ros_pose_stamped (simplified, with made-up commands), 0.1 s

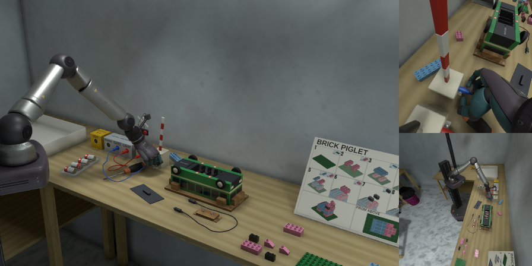R 618 222 34, 19 42 -89, 51 -82 -27, 15, tips 18 26 107, 17 69 107, 6 43 69, -10 42 60, -22 40 55. Base. Camera 27 -1599 943, 38 85 -37, 91 -41 0
pose: {position: {x: 0.6178, y: 0.2221, z: 0.0341}, orientation: {x: -0.942, y: -0.239, z: -0.148, w: 0.184}}
gripper: {position: 0.0148}
thumb: {thumb_x: 0.0179, thumb_y: 0.0265, thumb_z: 0.1068}
index: {index_x: 0.0170, index_y: 0.0693, index_z: 0.1075}
middle: {middle_x: 0.0065, middle_y: 0.0433, middle_z: 0.0686}
ring: {ring_x: -0.0100, ring_y: 0.0417, ring_z: 0.0600}
little: {little_x: -0.0221, little_y: 0.0403, little_z: 0.0546}
base: {forward: 0.0000, left: 0.0000, turn_left: 0.000}

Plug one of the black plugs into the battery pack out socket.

pose: {position: {x: 0.6127, y: 0.2146, z: 0.0611}, orientation: {x: -0.942, y: -0.239, z: -0.148, w: 0.183}}
gripper: {position: 0.0149}
thumb: {thumb_x: 0.0174, thumb_y: 0.0260, thumb_z: 0.1058}
index: {index_x: 0.0170, index_y: 0.0683, index_z: 0.1077}
middle: {middle_x: 0.0065, middle_y: 0.0430, middle_z: 0.0728}
ring: {ring_x: -0.0100, ring_y: 0.0397, ring_z: 0.0640}
little: {little_x: -0.0211, little_y: 0.0383, little_z: 0.0576}
base: {forward: 0.0001, left: 0.0000, turn_left: 0.000}
